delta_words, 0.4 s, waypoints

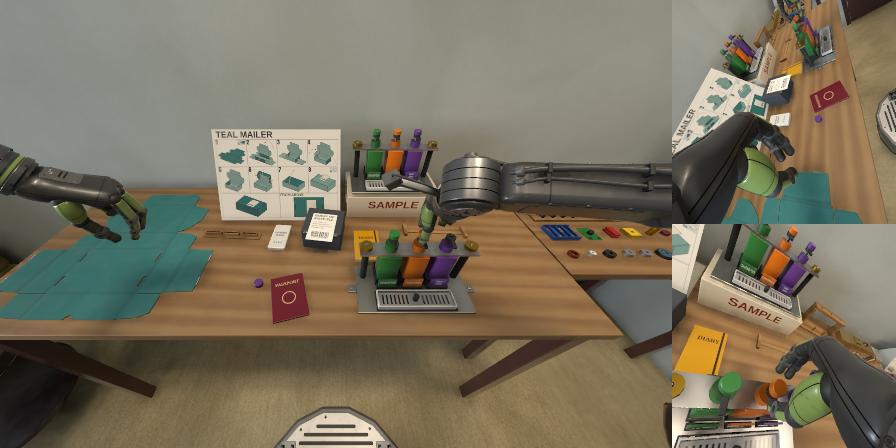R 200 355 358, 0 100 4, 38 -4 92, 35, tips 15 22 125, 24 71 125, 6 72 125, -10 40 62, -22 39 55. L -397 300 295, 0 100 0, -88 1 -47, 14, tips 15 -32 124, 23 -61 126, 7 -61 125, -10 -40 66, -21 -39 59. Base. Head 0 43. Camera 537, 0 68 73, 100 0 0

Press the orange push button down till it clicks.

R right 1 up 11 away 2 tipaway 0t500500500i500501500m500500500r500500503l501499503 L right 0 tipaway 0t500500500i500499500m500499499r500500500l500500500 B500500500 E500500
